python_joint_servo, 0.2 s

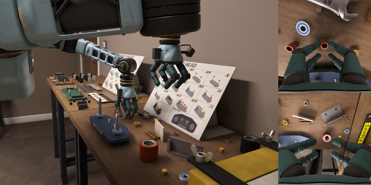R joints 98 38 -89 97 -83 95 -31, 483 -139 205, 0 0 -100, 0 -100 0, 31, tips 19 -24 109, 19 23 109, -19 23 109, -19 -23 109. L joints 87 41 -106 92 -93 72 -23, 498 186 27, 0 0 -100, 27 -96 0, 18, tips 19 17 131, 19 -17 131, -19 -17 131, -19 17 131. Torso joints 735. Base. Camera 110 -666 334, 46 86 -21, 89 -46 3
right.servo_j([1.712, 0.671, -1.552, 1.695, -1.447, 1.659, -0.545])
right.gripper.move(0.031)
right.move_thumb(0.019, -0.024, 0.109)
right.move_index(0.019, 0.023, 0.109)
right.move_middle(-0.019, 0.023, 0.109)
right.move_ring(-0.019, -0.023, 0.109)
left.servo_j([1.514, 0.716, -1.844, 1.604, -1.629, 1.261, -0.396])
left.gripper.move(0.018)
left.move_thumb(0.019, 0.017, 0.131)
left.move_index(0.019, -0.017, 0.131)
left.move_middle(-0.019, -0.017, 0.131)
left.move_ring(-0.019, 0.017, 0.131)
torso.move(0.735)
base.move(0.000, 0.000, 0.000)

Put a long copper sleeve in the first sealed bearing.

right.move_thumb(0.019, -0.023, 0.109)
right.move_middle(-0.019, 0.024, 0.109)
right.move_ring(-0.019, -0.024, 0.109)
left.gripper.move(0.013)
left.move_thumb(0.019, 0.012, 0.131)
left.move_index(0.019, -0.012, 0.131)
left.move_middle(-0.019, -0.012, 0.131)
left.move_ring(-0.019, 0.012, 0.131)
